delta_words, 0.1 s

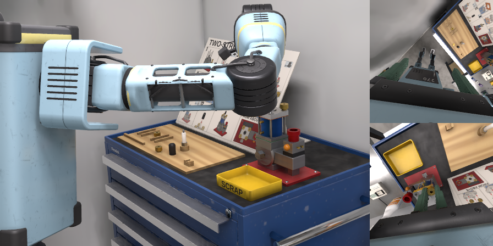R 161 384 1396, -1 100 0, -41 0 91, 18. L -305 80 1588, 0 100 0, 93 0 -38, 110. Base. Camera 558, -2 29 96, 100 6 0

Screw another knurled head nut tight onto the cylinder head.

R right 0 tipaway 0 open 10 L right 0 B500500500
